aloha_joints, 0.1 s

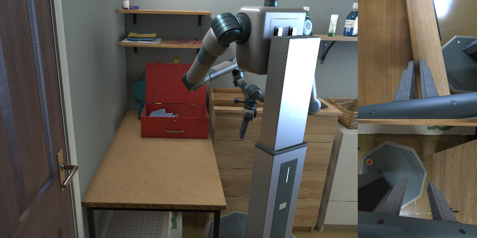R joints -11 18 -67 129 -9 -101 15, 172 -15 869, 14 9 -99, 76 -64 5, 44. L joints 45 -1 -77 97 59 -84 -35, 361 -226 989, -23 -36 -91, -84 54 0, 11. Torso joints 945. Base. Camera -1041 1154 1548, 80 -49 -34, -52 -86 2
[0.779, -0.024, -1.349, 1.690, 1.034, -1.468, -0.609, 0.08, -0.186, 0.306, -1.170, 2.250, -0.161, -1.760, 0.270, 0.35, 0.945, 0.000, 0.000, 0.000]

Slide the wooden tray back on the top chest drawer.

[0.774, -0.026, -1.352, 1.698, 1.027, -1.470, -0.595, 0.05, -0.186, 0.306, -1.171, 2.250, -0.162, -1.760, 0.270, 0.35, 0.945, 0.000, 0.000, 0.000]
